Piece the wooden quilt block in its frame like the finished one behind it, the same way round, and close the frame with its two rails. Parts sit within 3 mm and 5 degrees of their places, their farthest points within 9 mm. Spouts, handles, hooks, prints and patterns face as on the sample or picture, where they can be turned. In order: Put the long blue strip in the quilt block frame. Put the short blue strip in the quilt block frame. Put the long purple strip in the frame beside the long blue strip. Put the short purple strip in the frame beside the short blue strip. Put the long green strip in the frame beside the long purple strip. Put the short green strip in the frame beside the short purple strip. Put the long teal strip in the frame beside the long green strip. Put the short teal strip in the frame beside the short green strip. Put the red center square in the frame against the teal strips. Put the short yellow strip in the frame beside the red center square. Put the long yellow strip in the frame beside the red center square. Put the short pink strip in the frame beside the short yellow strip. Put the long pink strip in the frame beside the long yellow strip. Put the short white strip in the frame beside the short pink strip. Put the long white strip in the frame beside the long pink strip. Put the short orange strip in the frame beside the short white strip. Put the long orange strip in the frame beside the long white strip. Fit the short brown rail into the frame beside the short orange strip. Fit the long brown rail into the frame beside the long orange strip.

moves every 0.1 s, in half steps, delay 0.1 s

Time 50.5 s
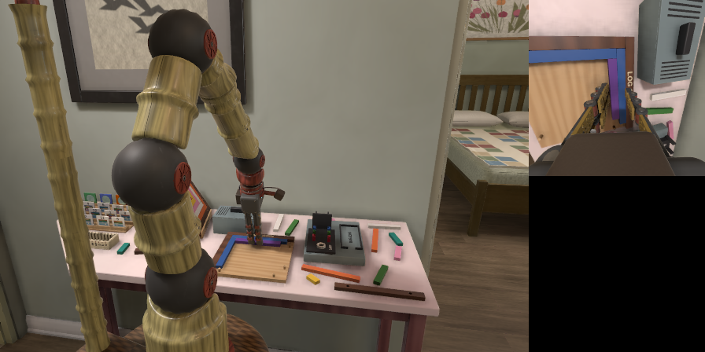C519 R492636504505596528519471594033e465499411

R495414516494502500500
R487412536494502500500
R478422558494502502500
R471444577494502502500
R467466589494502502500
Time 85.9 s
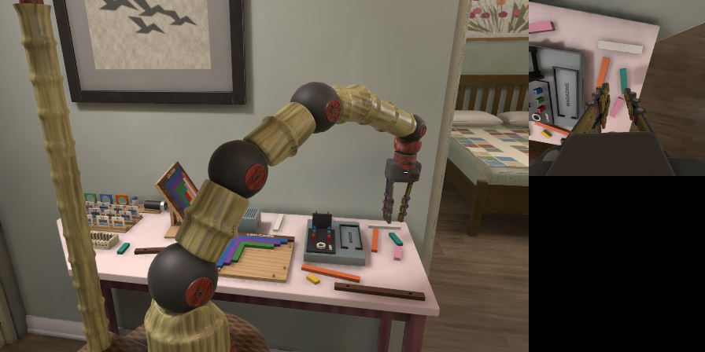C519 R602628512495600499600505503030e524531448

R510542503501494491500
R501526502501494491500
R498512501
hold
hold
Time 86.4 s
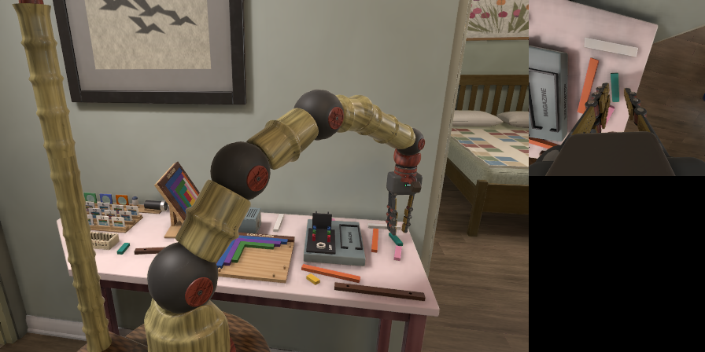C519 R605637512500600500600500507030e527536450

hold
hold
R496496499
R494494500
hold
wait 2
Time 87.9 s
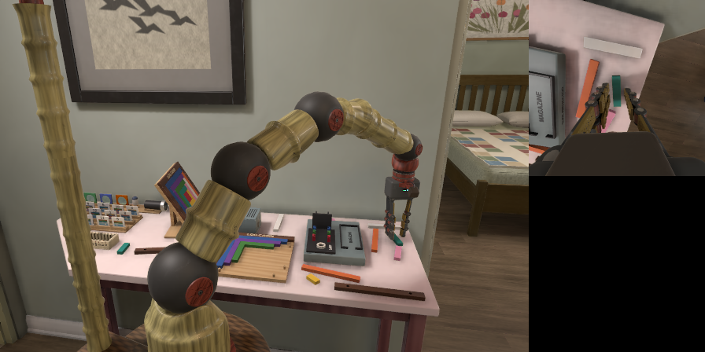C519 R604642513500600500600500508030e527537450

R497512499
R497502499
hold
hold
R497500499500500500481
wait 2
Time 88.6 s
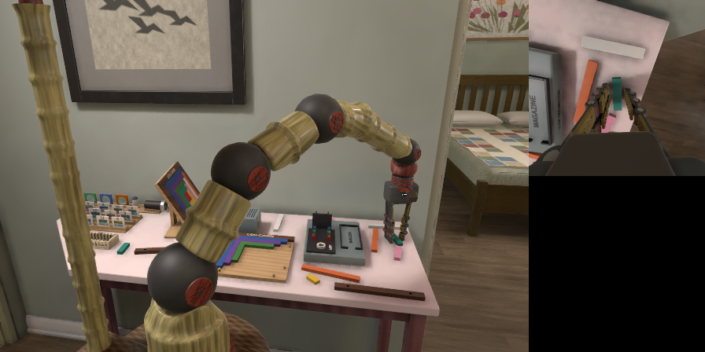C519 R604645513500600500600500508030e527538451

hold
R497500499
hold
hold
hold
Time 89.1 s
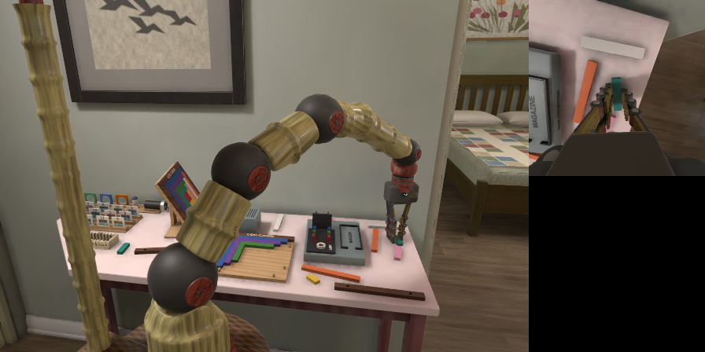C519 R604645513500600500600500508017e527538451

R497496499
R497486499500498500500
R497472499500494500500
R493448498500486500500
R488430496500478500500
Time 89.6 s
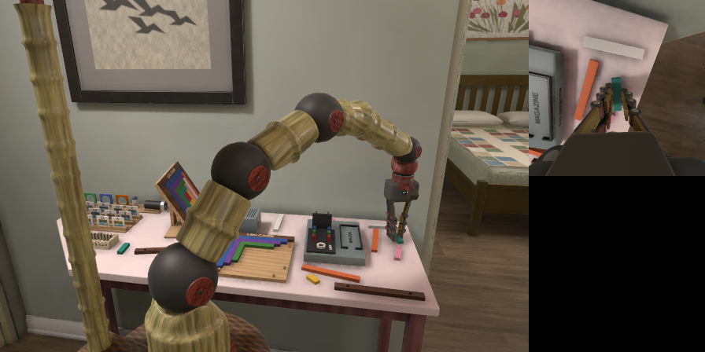C519 R604642513500600500599500511017e527537451

R472414493500472500500
R452412489500472500500
R425424483500472500500
R402446480500472500500
R389470477499470503500
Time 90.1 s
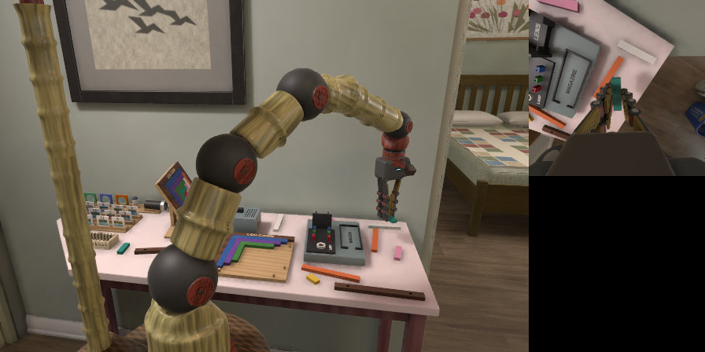C519 R592623510501600501594499535017e517524445

R384486476499470503500
R384496476499472503500
R383498474498472501500
R382496475499472503500
R382496475501472502500
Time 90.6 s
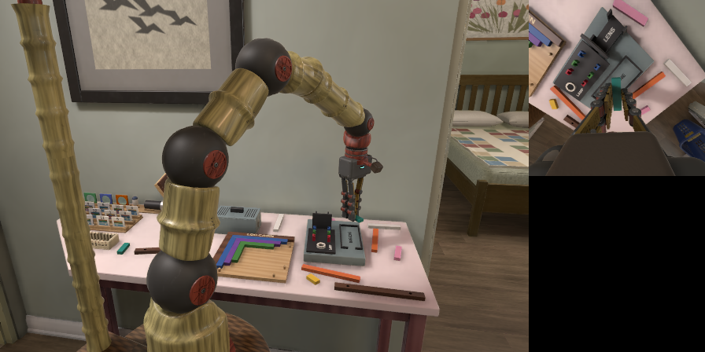C519 R562621505501600500581499558017e498510435

R383498474501472502500
R383498474499470503500
R383498474499470503500
R386496475501472502500
R385496474501472502500
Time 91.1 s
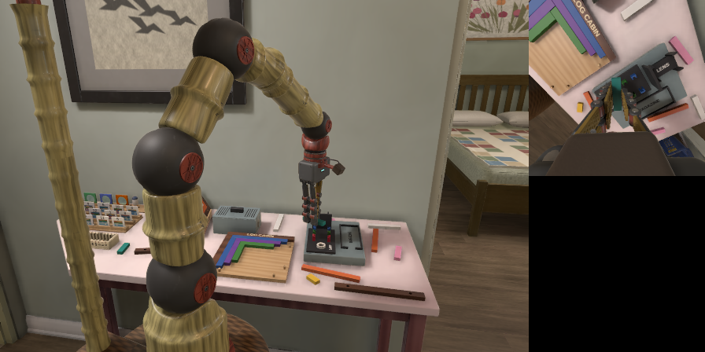C519 R532620499501600500563499577017e480502424

R385498474499472503500
R386502475499472503500
R389510477499472503500
R397526478499472503500
R411542480501472502500
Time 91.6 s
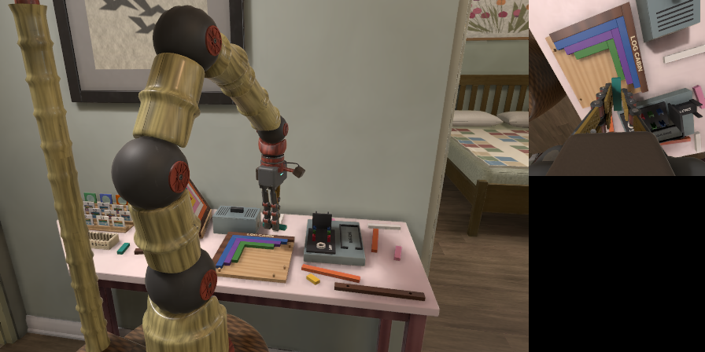C519 R502622493501600500542500591017e467498412

R438552485501470502500
R465554491501472502500
R486544496499480503500
R497530497501488502500
R499512498
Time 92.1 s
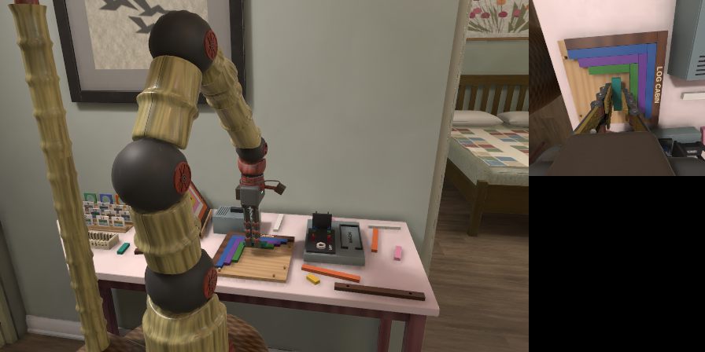C519 R490635490500600499520501598017e465499413

hold
hold
hold
hold
hold
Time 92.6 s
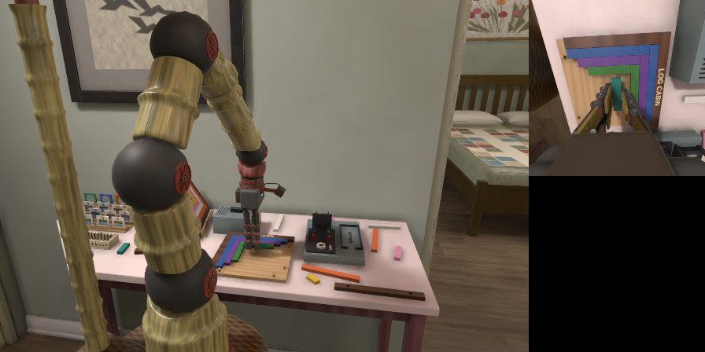C519 R490636490500600500519500598017e465500414

R504498499
R506498498
hold
hold
hold
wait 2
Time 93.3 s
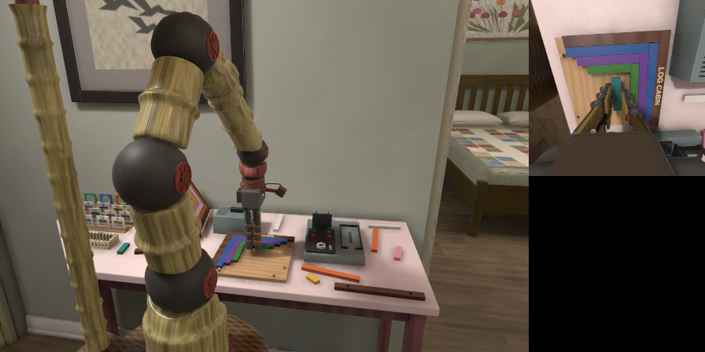C519 R491636490500600500519500598017e465500414

hold
R499506496
R496516495500498500500
R497520497
R499518498
R499514498
R499508498500500500516
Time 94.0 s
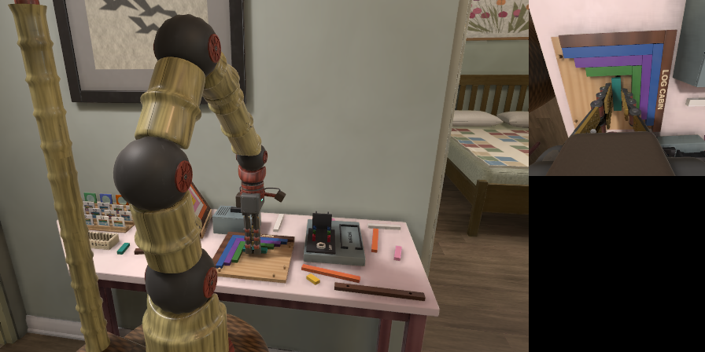C519 R490640490500600500518500598017e466501416

hold
R501498497
hold
hold
hold
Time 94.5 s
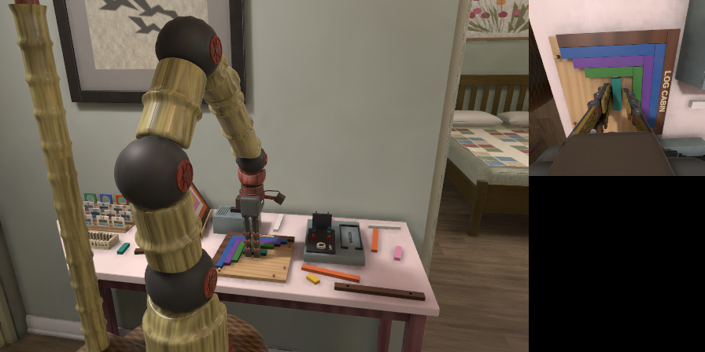C519 R490642490500600500518500598028e466501417

R501498497504500501500
R500494494516500497500
R501490491530500494500
R502488495538500493500
R503490501538500493500
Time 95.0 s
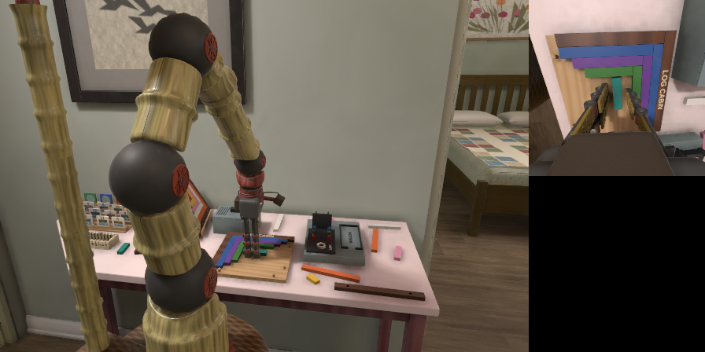C519 R490641490502599510518489598033e464500410

R505492513524500496500e488508466
R505496521
R503498528502500499500
R500498525
R499496515
